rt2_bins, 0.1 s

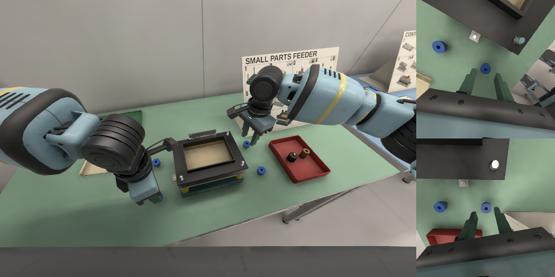R 529 -149 943, 1 0 -100, 87 48 0, 38. L 333 148 948, 2 0 -100, -87 -49 -2, 41. Base. Head 0 49. Camera 180 0 1336, 66 0 -75, 0 -100 0

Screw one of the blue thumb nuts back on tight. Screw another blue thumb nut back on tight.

0 128 128 128 128 128 128 167 128 128 127 128 128 128 168 128 128 128 128 128
